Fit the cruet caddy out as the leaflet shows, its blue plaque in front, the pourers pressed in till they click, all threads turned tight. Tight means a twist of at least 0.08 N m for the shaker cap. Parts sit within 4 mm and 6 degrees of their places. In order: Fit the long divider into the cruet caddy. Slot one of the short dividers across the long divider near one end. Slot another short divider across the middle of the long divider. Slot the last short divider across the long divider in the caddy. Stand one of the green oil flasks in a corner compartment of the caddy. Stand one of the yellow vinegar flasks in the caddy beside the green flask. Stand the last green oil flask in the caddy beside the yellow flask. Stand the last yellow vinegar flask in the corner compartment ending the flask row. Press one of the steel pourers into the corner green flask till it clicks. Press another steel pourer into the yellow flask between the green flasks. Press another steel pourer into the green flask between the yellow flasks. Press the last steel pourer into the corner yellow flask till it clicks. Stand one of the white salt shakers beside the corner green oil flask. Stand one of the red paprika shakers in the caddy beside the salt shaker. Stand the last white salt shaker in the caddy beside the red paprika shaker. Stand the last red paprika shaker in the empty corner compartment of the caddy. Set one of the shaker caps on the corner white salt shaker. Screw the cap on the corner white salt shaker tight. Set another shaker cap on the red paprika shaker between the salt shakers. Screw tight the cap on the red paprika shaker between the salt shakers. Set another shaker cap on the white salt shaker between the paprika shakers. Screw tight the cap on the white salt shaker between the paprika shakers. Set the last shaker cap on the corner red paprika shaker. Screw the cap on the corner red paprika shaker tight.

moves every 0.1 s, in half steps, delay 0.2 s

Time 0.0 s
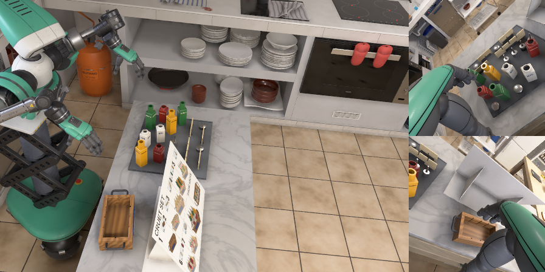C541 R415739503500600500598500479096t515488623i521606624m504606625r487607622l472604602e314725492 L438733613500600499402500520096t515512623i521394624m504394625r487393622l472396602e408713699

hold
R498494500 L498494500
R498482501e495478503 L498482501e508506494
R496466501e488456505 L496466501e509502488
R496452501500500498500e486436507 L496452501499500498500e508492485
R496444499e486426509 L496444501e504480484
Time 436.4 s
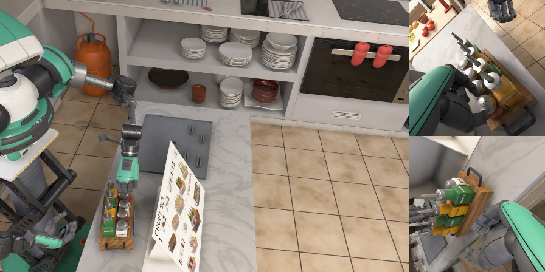C541 R410772446531508595561574474030t515524625i521570625m504569625r488570622l472572609e298725406 L451774484500600502496498600015t515474625i515432626m506456575r490460566l479461560e436737589

L501504496499402498500t500498499i500504499m500500499r500500501l501500500
L500516498499446498500t500496499i500505499m500500499r500500499l500500499
L500520502500508498500t500502501i500496501m500500502r500500501l500500501
L500512502502568500500
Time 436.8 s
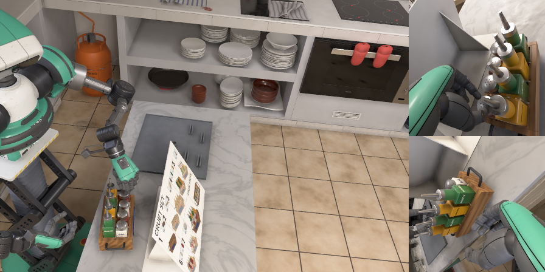C541 R410772446531508595561574474030t515524625i521570625m504569625r488570622l472572609e298725406 L451774484499600500428500570007t515469624i515438625m506457573r490460565l479461559e434742585

L499510504502604500500t500503501
L501508502502614500500i499498500e514458528
L501508502500614502500e518460504
L502506500500612502500t499501500
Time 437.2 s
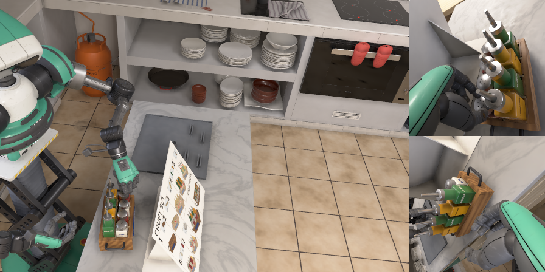C541 R410772446531508595562574474030t515524625i521570625m504569625r488570622l472572609e298725406 L450776484500600501453499588010t516471624i516435625m506457574r490460566l478461560e434740589

L502502500500604502500t499503500i500497500
L502492500498566501500t499503500
L502484500500518502500i500497501
L500484502500458500500t500501500
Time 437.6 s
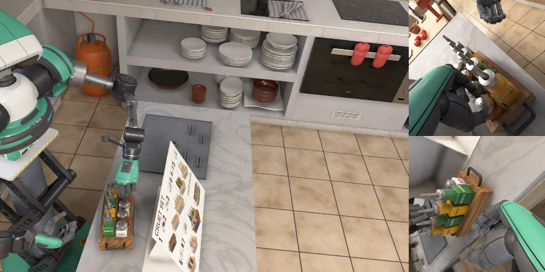C541 R410772446531508595561574474030t515524625i521570625m504569625r488570622l472572609e298725406 L451777484501600501525499597012t515473624i515434625m506456575r490460566l478461560e438734587

L498492501500414500500t500499500i500501500e481520535
L496498501500388500500e469548526
L499498498498378500500t500497500i500503500
L503496497499376498500t500496499i500505499m500500499r500500499
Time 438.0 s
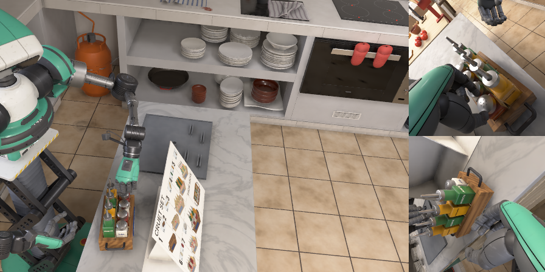C541 R410772446531508595561574474030t515524625i521570625m504569625r488570622l472572609e298725406 L451774484501600501509499600016t515475624i515431626m506457575r490460566l478461560e437734589

L503498497499384498500t500498500i500502500m500500499r499500500
L500510498500424498500t500495499i500505499r500500499
L498520500500474498500t500500501i500499500m500500501r500500501
L500518500502540499500t500501500m500500501
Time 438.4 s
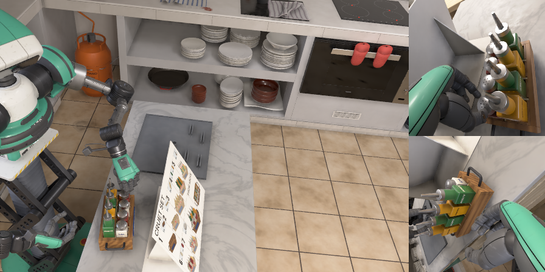C541 R410772446531508595561574474030t515524625i521570625m504569625r488570622l472572609e298725406 L451774484499600500433500575010t515471624i515435625m506457574r490460566l478461560e433743586

L500510502502590500500
L501508504502614500500
L501506502500618502500i500499500
L501506502500618502500t500496499i501504499m500500499r500500499l500500499
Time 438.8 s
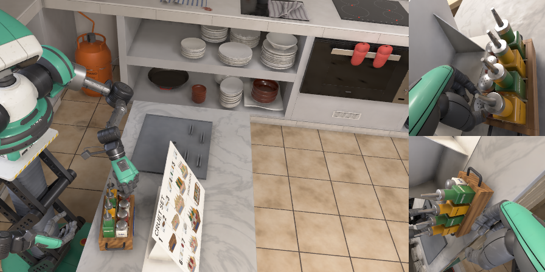C541 R410772446531508595562574474030t515524625i521570625m504569625r488570622l472572609e298725406 L450777484500600501445499583010t515471624i515435625m506457575r490460567l478461560e433743588

L502506500500616502500t500494499i501506499m500500498r500500498l500500498
L502496500498582501500t500498500i500502500m500500499r500500499l500500499
L502484500t500501500i500499500m500500501r500500501l500500501
L501484502500474502500
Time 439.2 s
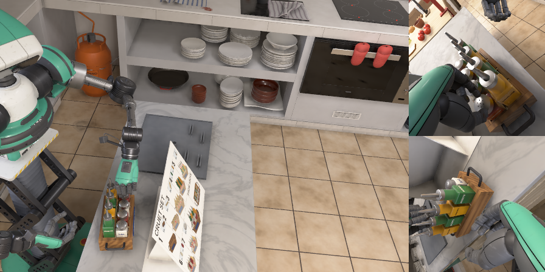C541 R410772446531508595561574474030t515524625i521570625m504569625r488570622l472572609e298725406 L451777484501600501521499598010t516471624i516434625m506456574r490460566l478461559e436737587

L500490500500424500500t500502500
L498498501500392500500t499502500i499499500e476526533
L496498499500382498500t499501501i499499501l501500500
L499498498500378498500t499500500i499499500r500500499
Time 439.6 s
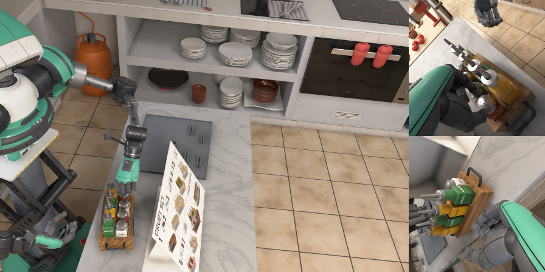C541 R410772446531508595561574474030t515524625i521570625m504569625r488570622l472572609e298725406 L451775484500600501514499599011t516472624i516434625m506456575r490460566l478461560e436737588

L501498496499378498500t500494499i500505499m500500498r500500498l501500499
L503504497499410498500t500499500i500501500m500500499r500500499l501500500
L500516498t501495499i501505499l500500499
L500520502502522499500t501492498i501508498m500500497r500500498l500500498
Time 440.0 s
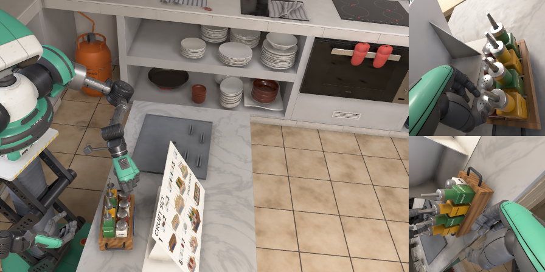C541 R410772446531508595561574474030t515524625i521570625m504569625r488570622l472572609e298725406 L451775484499600501437499578011t515471624i515434625m506456574r490460566l479461559e433743587

L498514501502578500500t500503501i500499501m500500499r500500499l500500499
L501510502502610500500t500502501i499498501m500500501r500500501l500500501
L501510502500618502500t500498500i500502500m500500501r500499500l500500501
L501508502500618502500m500500497r500499498l500499498
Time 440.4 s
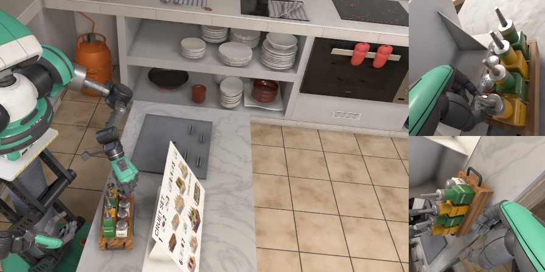C541 R410772446531508595562574474030t515524625i521570625m504569625r488570622l472572609e298725406 L450776484500600501440500580006t515468623i516437625m506456572r490460564l479461558e432744587

L501508502500616502500t500498499i501502499r500500497
L501508502498594501500t499500500i501500500r500500498
L502506500497552503500t499501500
L502506500500518502500t499499500i500501500m500500501
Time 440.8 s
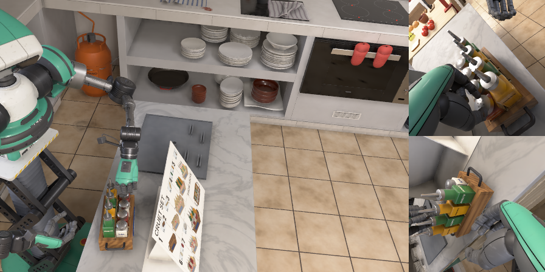C541 R410772446531508595561574474030t515524625i521570625m504569625r488570622l472572609e298725406 L450777484501600501515499599008t516469624i515436625m506456570r490459563l479460557e436738587

Lt499496499i500504499m500500499r500499499l500500499
Lm500500498r500499498l500500498
L500504500t499497499i500502499l500500499
L502494500t500499500i500501500m500500501r500501500
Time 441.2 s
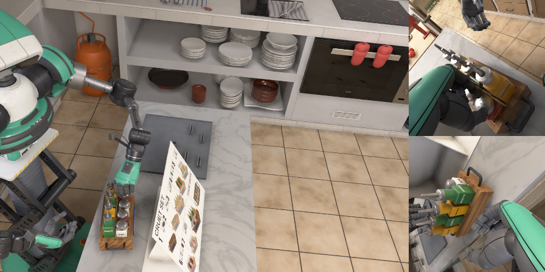C541 R410772446531508595561574474030t515524625i521570625m504569625r488570622l472572609e298725406 L451777484501600500537500593008t516470624i516436625m506456569r490459562l478460556e437738584

L502486500500492500500t500501500i500499500r500501501l500500501
L502486500500456500500
L500492500500414500500t500503500m500500502r500500502l500500502
L498496501500390500500t500503501i500498501m500500502l501501502
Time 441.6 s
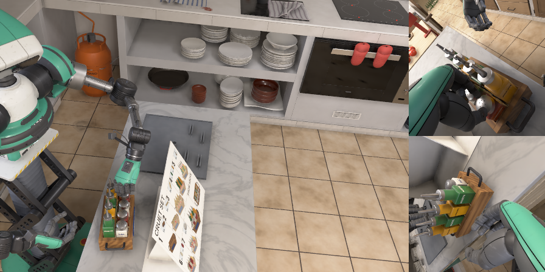C541 R410772446531508595561574474030t515524625i521570625m504569625r488570622l472572609e298725406 L451775484501600500533500594008t516470624i516435625m507457569r490459561l478460555e437737584

L498498501500386500500t499501501i499499501m500500504r500500504l501501504
L498498500500384498500t500498500i500501500
L501500496500382498500t500499500i500502500
L501506496499414498500i500501500
